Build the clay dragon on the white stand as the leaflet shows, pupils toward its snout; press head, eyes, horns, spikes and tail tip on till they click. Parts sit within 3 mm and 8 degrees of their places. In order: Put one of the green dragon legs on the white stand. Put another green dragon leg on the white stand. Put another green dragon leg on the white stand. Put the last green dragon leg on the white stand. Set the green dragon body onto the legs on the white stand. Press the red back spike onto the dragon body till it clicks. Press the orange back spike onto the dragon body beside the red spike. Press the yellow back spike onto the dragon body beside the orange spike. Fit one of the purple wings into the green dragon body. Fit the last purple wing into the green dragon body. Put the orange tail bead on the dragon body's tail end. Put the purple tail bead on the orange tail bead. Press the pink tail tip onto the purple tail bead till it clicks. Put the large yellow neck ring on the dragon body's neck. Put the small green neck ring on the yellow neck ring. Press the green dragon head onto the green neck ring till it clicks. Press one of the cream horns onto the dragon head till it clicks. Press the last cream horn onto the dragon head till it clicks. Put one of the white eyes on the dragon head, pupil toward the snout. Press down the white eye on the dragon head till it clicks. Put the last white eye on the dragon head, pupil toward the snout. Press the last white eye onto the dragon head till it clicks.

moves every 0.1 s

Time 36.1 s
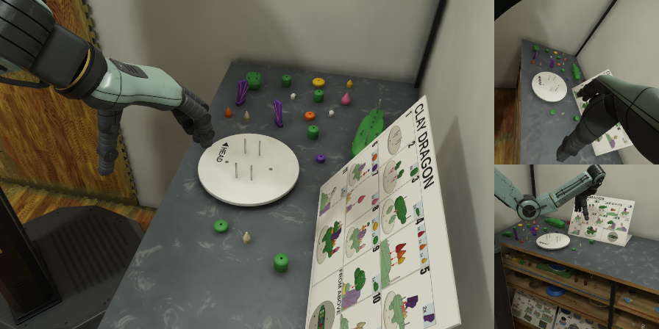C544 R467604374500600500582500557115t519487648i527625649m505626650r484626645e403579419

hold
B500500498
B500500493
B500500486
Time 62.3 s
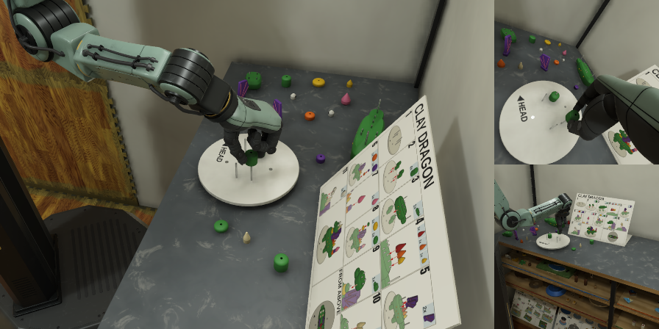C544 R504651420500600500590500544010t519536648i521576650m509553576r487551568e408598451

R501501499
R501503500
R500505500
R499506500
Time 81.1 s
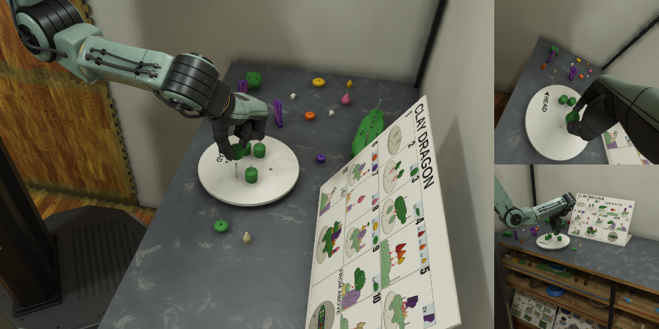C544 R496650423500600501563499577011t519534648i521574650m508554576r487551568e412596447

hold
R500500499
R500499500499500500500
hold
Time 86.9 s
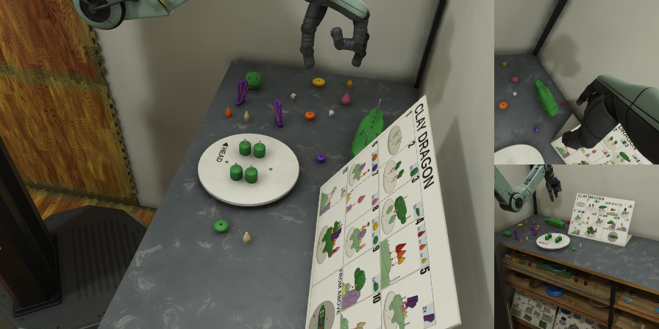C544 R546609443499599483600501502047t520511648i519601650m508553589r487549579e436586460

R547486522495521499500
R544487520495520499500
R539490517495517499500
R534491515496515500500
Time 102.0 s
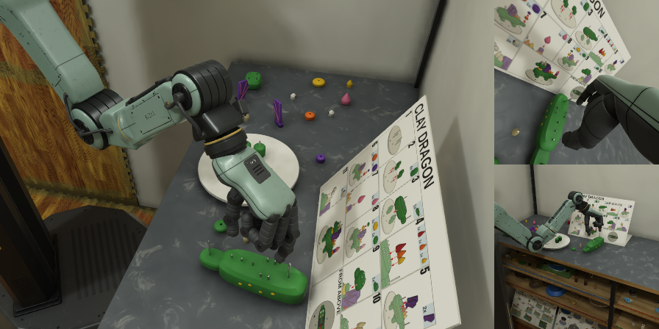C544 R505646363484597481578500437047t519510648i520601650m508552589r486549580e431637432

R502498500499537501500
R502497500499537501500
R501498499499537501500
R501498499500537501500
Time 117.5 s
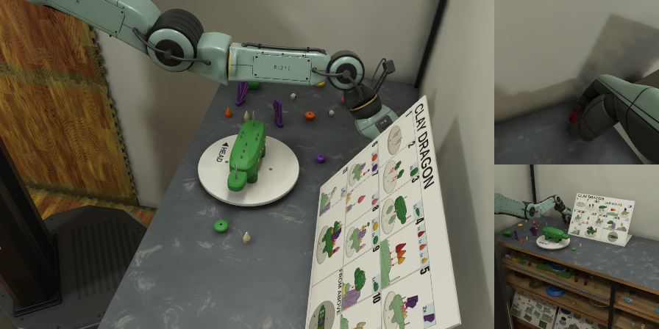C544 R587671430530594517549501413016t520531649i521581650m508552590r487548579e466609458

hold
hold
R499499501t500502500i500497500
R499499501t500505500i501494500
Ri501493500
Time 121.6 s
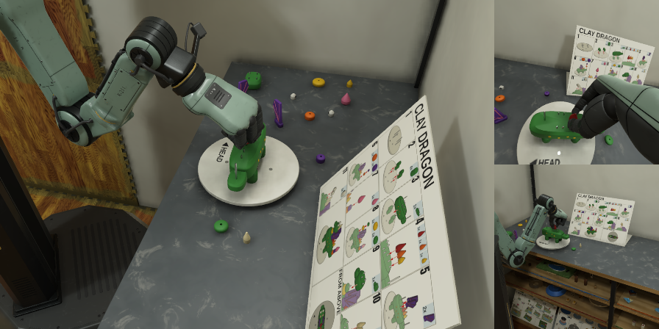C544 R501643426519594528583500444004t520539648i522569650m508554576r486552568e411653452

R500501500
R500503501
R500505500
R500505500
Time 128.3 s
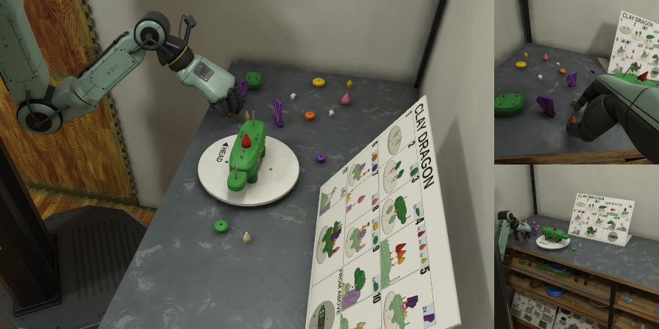C544 R489668483520594528581500442017t520531648i520581650m508552589r487548580e379661471

R500511500
R500507500
R500504500
R500502500
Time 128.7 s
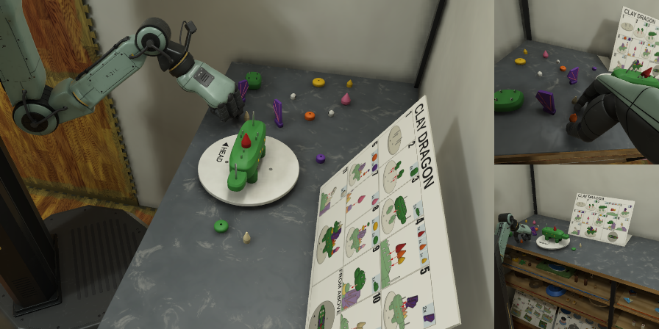C544 R489671483520594528581500442017t520531648i520581650m508552589r487548580e377661471

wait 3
Rt500503500i500497500
Rt500504500i500496500
Ri500496500
Rt499503500i500496500
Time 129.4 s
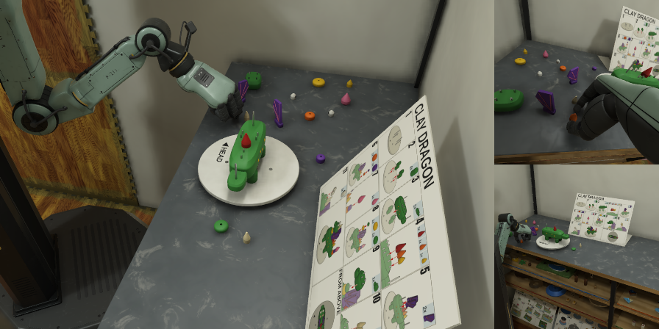C544 R489671483520594528581500442011t520534648i521578650m508552589r487548580e377660471

Rt499503500i500496500
Rt500503500i501495500
Rt500503500i500495500
Rt500504500i500495500
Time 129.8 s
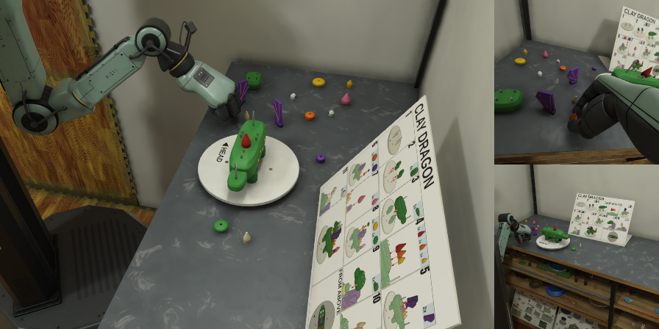C544 R489671483520594528581500442005t519538648i521572650m508552589r487548580e377660471

Ri501495500
Rt500499500i500499500
Rt501504499i501495498m500500499r500500499
Rt501509497i501491496m500500496r500500496
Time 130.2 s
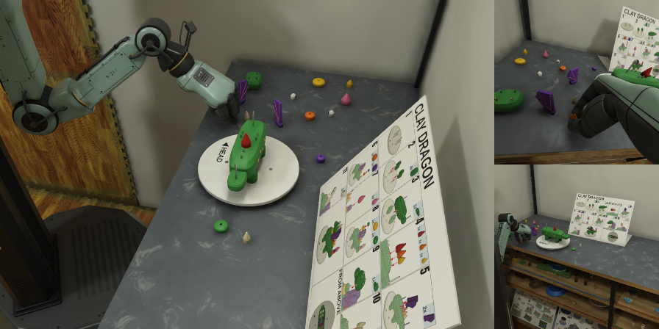C544 R489671483520594528581500442003t519538649i522570650m508552589r487548580e377660471

Rt501513496i502489496
Rm500500496r500500496
R500498500m500500496r500500497
R500495500t502511497m500500496r500500497
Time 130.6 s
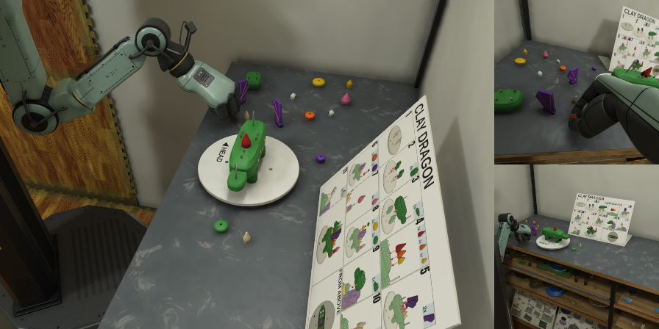C544 R489671483520594528581500442001t519541648i522569650m508552584r487549574e377661471

R500488499m500500496r500501497
R500479498i501489496m500500496r500501497
R501471493
R503464483m500500497r500501497
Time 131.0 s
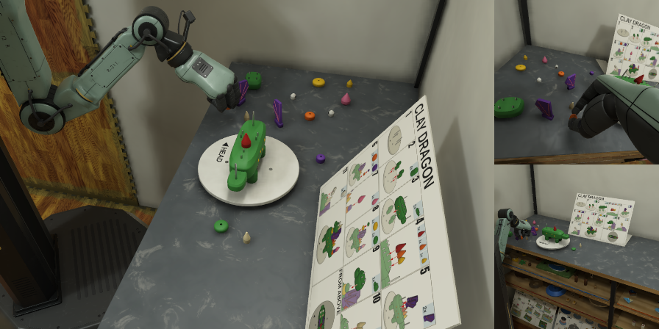C544 R490662481520594528581500442001t519540648i522569650m508553579r487550571e382660472

R505462473500499501500
R507465466500498501500i502489497m500501498r500501498
R508470462500497500500
R508474459500497500500
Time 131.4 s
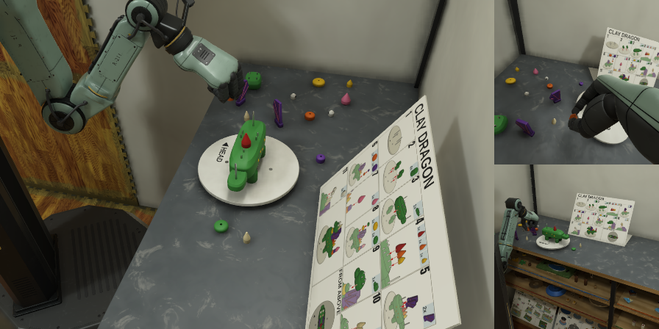C544 R492647467520594529583500444002t519540648i522569650m508553576r487551568e397659469

R507476457
R508477456499498500500
R508479456499498500500
R508480456500498501500
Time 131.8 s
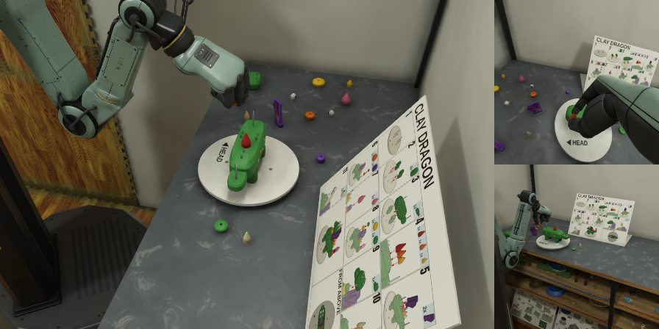C544 R495636448519594529585500447002t519540648i522569650m508554576r487551568e410655460

R508483455500498500500
R509488453499497500500
R508502456
R506519464500499500500
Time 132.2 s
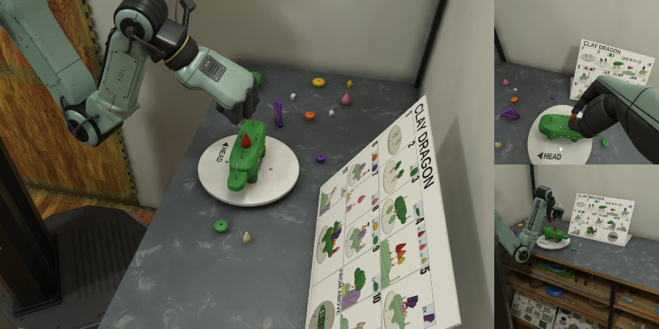C544 R498632427516594530587501450002t519540648i522569650m508554576r487551568e418649447

R504527477
R502526489499500499500
R500519497
R500509501
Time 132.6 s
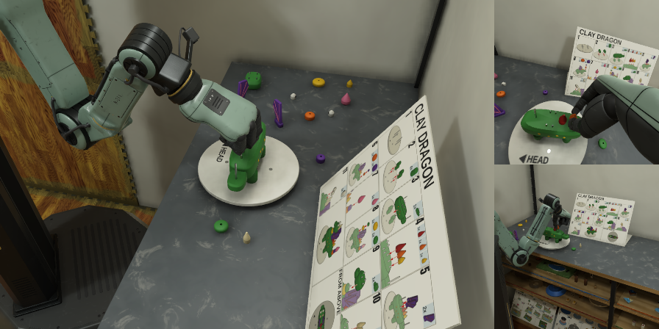C544 R499643420516594530587500451002t519540648i522569650m508554576r487551568e412652448

R500502501t503511497r500501499
hold
hold
R500501501
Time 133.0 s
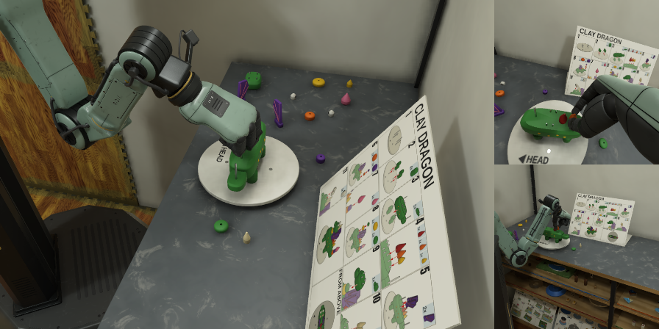C544 R499643421517594530587500451002t520540648i522569650m508554576r487552567e412652448

R501502501
R501504500
R500505500
R500505500
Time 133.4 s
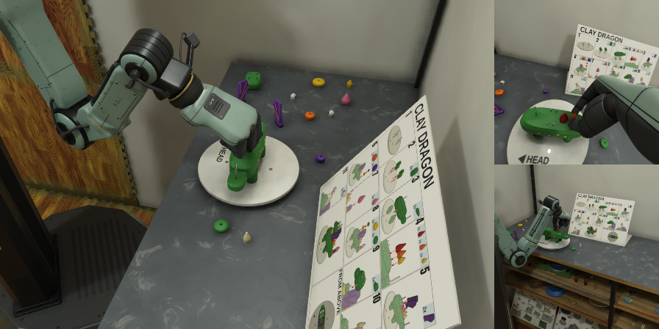C544 R500645421517594530587500451002t520540648i522569650m508554576r487552567e411653449

R500504500500499500500
hold
hold
hold
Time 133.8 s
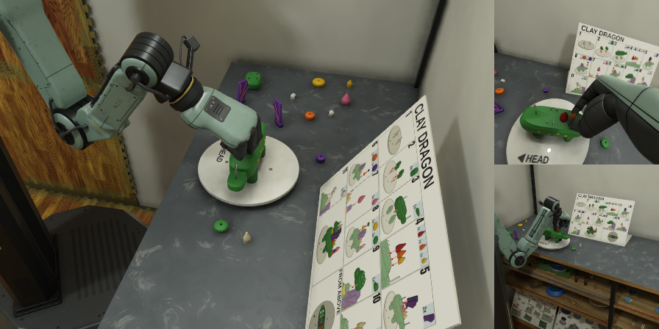C544 R500646421517594530588500452002t520540648i522569650m508554576r487552567e410653449

R500502500t503514496i502487495
R500504500t503515496i502486495
R500506500t503516495i502485494
R500508500i502485495
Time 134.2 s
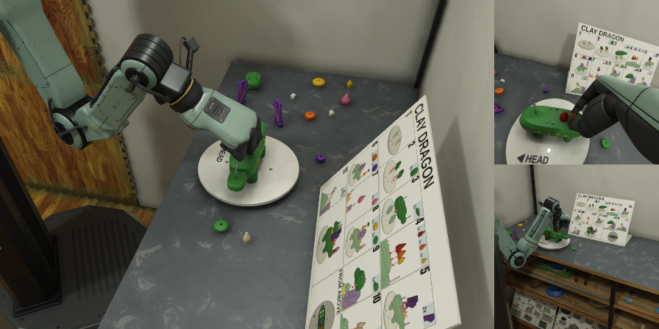C544 R500646421517594530588499452001t521540648i522568650m508554576r487552567e410653450

R500509501i502486495
R500510501
R500510500
R500509500
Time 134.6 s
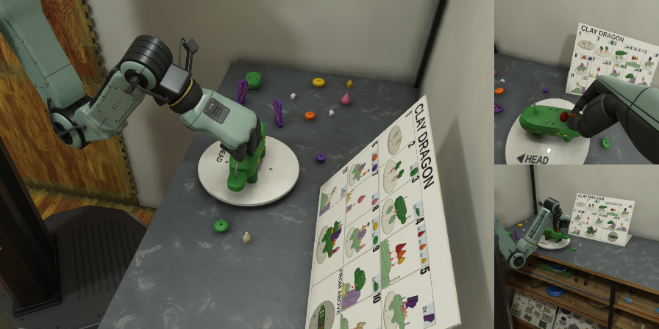C544 R500647421518594530588499452001t521540648i522568650m508554576r487552567e409653450

R500507501t500516495i503484494
R500504501
R500502501
R500500501
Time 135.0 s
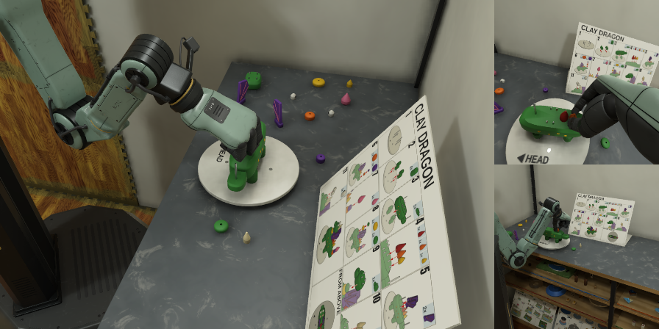C544 R500646421517594530588500452001t520541648i523568650m508554576r487552567e410653450

hold
R500500500
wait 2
Rt501508498i501492498
Rt500501500i500500501
Rt500499500i500501500
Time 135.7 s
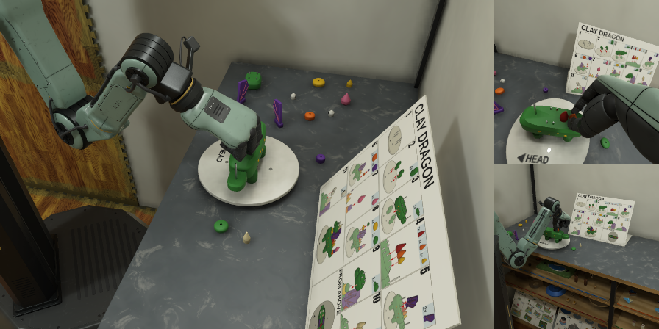C544 R500646421517594530588500452003t520540648i523569651m508554576r487552567e410653449

hold
Rt500499500i500501499
hold
Rt500495500i499505500m500500501r500500501
Rt500491500i498511500m500498504r500498505
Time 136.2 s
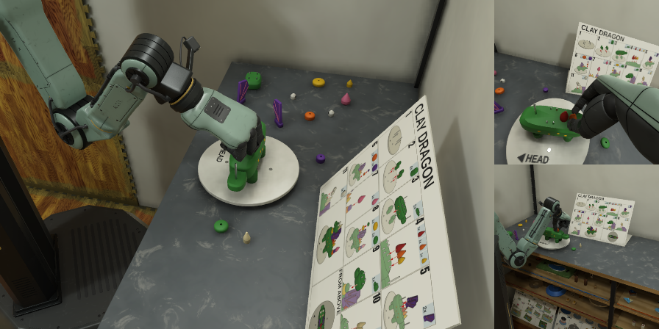C544 R500646421517594530588500452006t520537648i522572650m508554576r486552567e410653449

Rt500493500i498509500m500499509r500497508
Rt500498500m500501506r500497508
Ri499500500m500500503r500499506
Rm500500503r500500504
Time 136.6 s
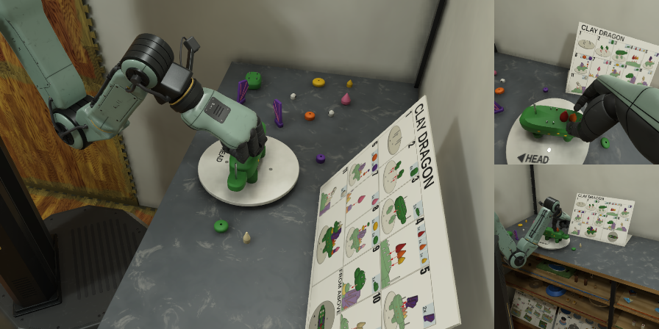C544 R500646421517594530588500452016t520532648i520581650m508553584r487548577e410653449

Rr500500503
hold
Rt499500500m499500503
hold
Rm500500503
hold
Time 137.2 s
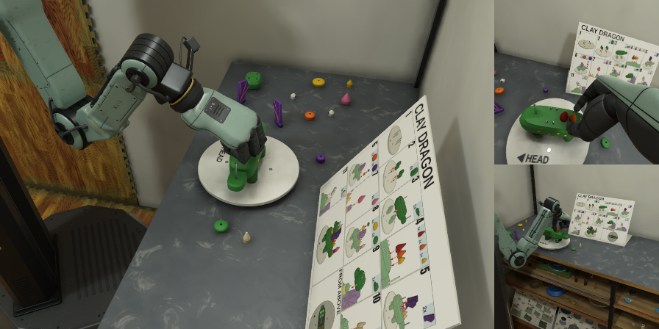C544 R500646421517594530588500452015t519532648i520580650m508552589r487548580e410653449

R500493501
R501480501
R507472509500499500500
R517472523500498500500
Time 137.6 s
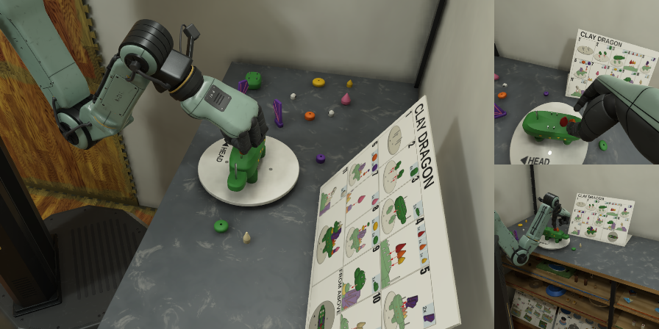C544 R501639422517594530588500452015t519532648i520580650m508552590r487548580e415651447

R526479534500497500500
R531491541500494500500
R533501543500493500500
R533507543500494500500
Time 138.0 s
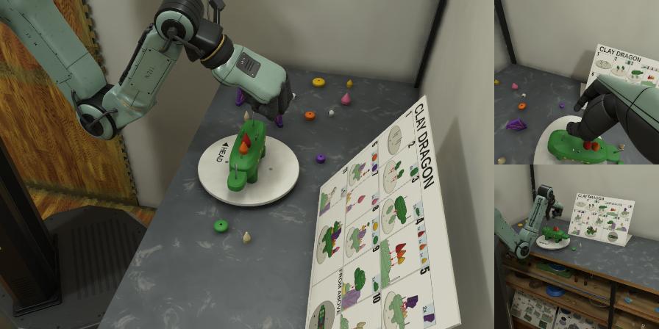C544 R514634439514594531591500459015t519532648i520580650m508552590r487548580e425647451

R533509543500494500500
R532511543500495499500
R532511543501496499500
R532511543501496499500
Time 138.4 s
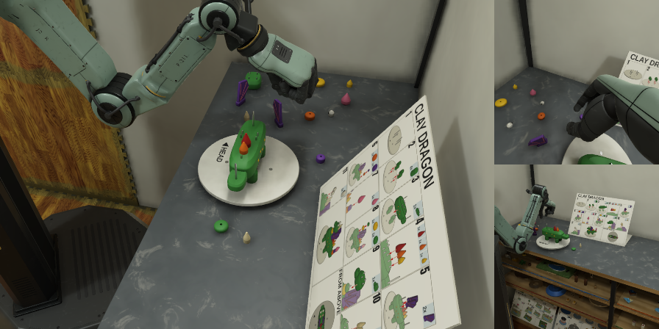C544 R529639458511594532594501467015t519532648i520580650m508552590r487548580e432645459

R533511542500496499500
R533511542500496499500
R532511542500496499500
R532512542500496499500
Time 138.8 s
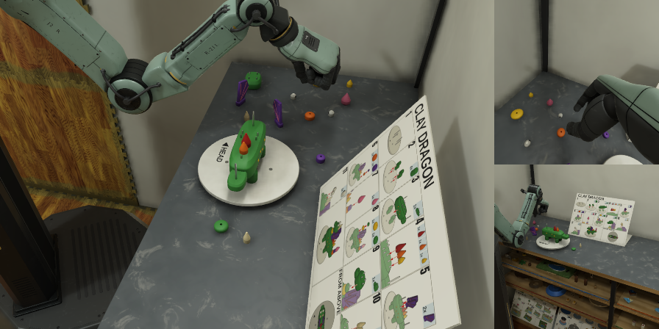C544 R544643477508594533596501473015t519532648i520580650m508552590r487548580e439641467

R532512543500495499500
R533511542500495498500
R533512542500495498500
R532513542500493499500
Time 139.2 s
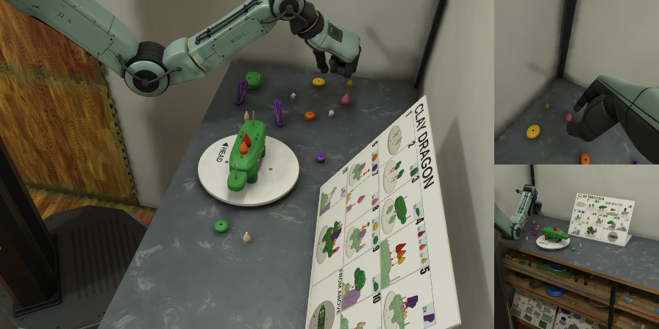C544 R558649496506594533598501481015t519532648i520580650m508552590r487548580e448634475

R531516541501493499500
R530519539501496499500
R525521531500498498500
R517521520500498498500
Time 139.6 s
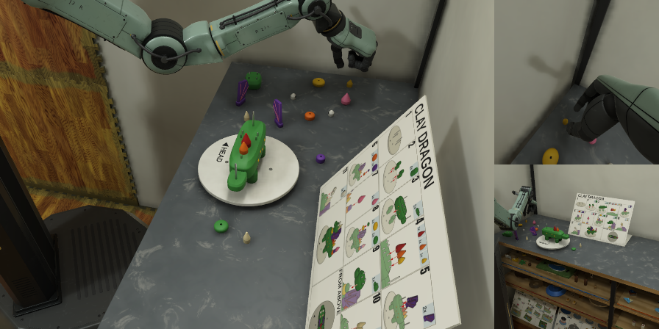C544 R571656513502594534599501489015t519532648i520580650m508552590r487548580e456624481

R508517510
R503508502
hold
hold
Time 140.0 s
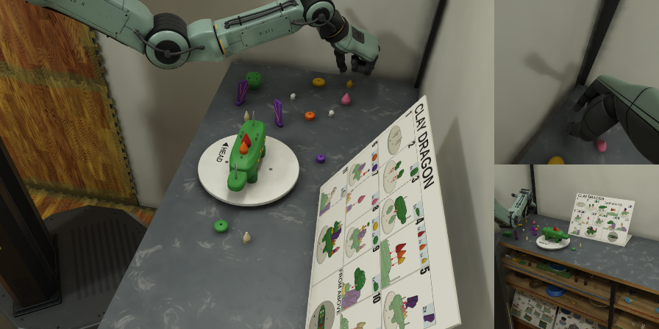C544 R573661515503594534600500491015t519532648i520580650m508552590r487548580e457622482

hold
R500507499
R500514499
R500517499
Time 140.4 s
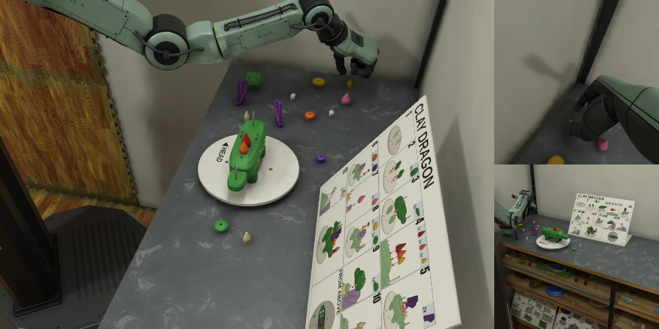C544 R573664515503594534600500490015t519532648i520580650m508552590r487548580e457623482

R500516499
R500514499
R500510500
R500507500
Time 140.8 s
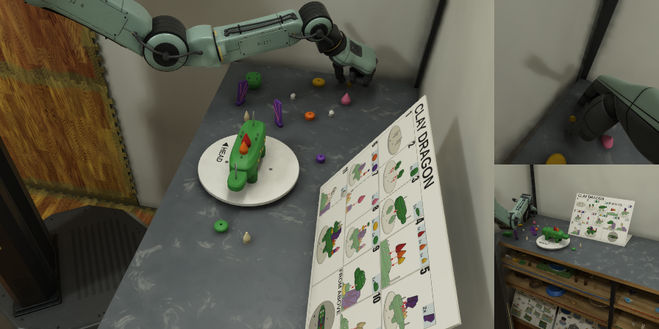C544 R574670515503594534600500490015t519532648i520580650m508552590r487548580e456624482

R500505500
hold
hold
hold
Rt500503500i500497500
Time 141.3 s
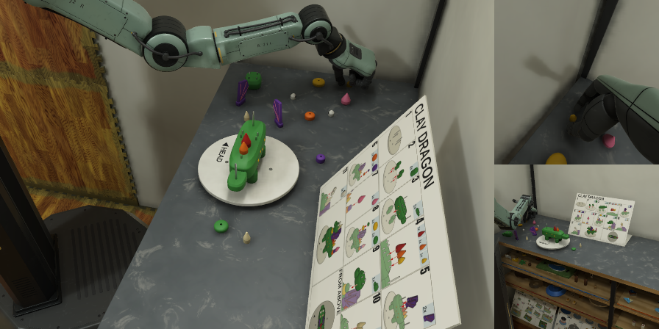C544 R574671515503594534600500490015t519532648i520580650m508552590r487548580e456624482

R499500500t500504500i500495500
Rt500504500
Rt500504500i501495500
Rt500503500i501495500
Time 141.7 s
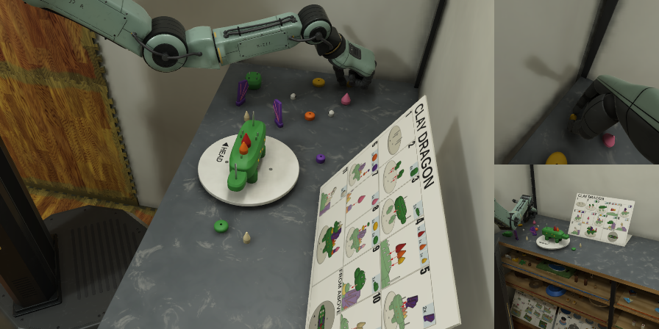C544 R573671515503594534600500490007t519537648i521574650m508552590r487548580e456624482

Rt500504500i501495500
Rt500504500i500495500
Rt500504500i500495500
Rt500501500i500498500
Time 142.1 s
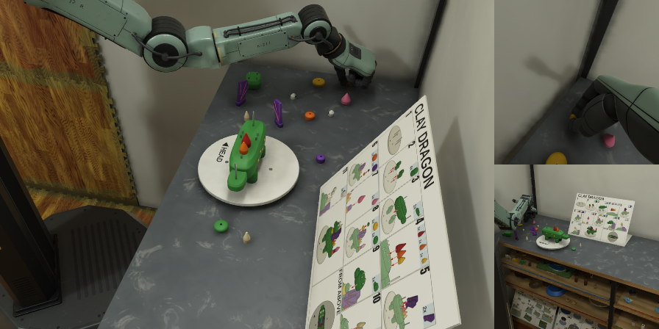C544 R573671515503594534600500490002t519540649i521570651m508552590r487548580e456624482

Rt500505499i501494498m500500498r500500499
Rt501506498m500500496r500500497
Rt501508498i501492498r500500496
Ri501493498m500500496r500500496
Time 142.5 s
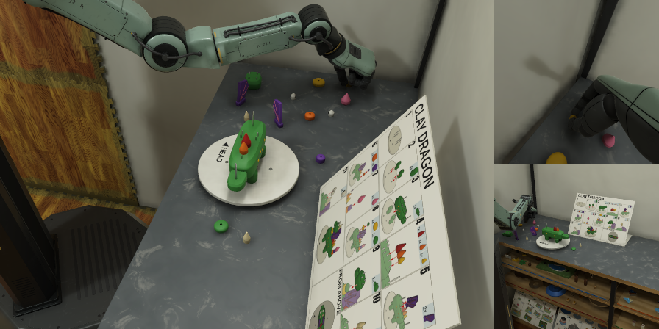C544 R573671515503594534600500490001t519541649i522568651m508552586r487548576e456624482

Rm500500496
Rr500501498
Rr500501498
hold
hold
